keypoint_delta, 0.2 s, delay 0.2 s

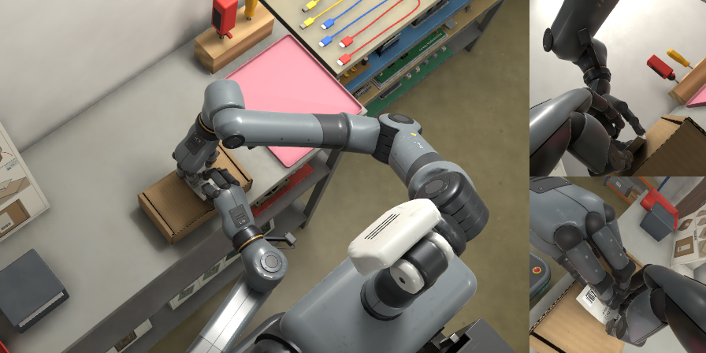R 27 1465 635, 17 97 15, -75 23 -62, 14, tips 17 31 124, 25 62 124, 6 63 124, -13 40 67. L 54 1447 588, -49 62 62, 24 78 -58, 33, tips 16 -21 123, 26 -70 125, 6 -70 125, -13 -40 66. Camera 1544, 10 92 39, 99 -11 0

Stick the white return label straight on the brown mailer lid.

R500510500511496507495502494t500500500i502518503m500503502r500500500 L510499487500497502502504497t500497500i500500500m500500500r500500500
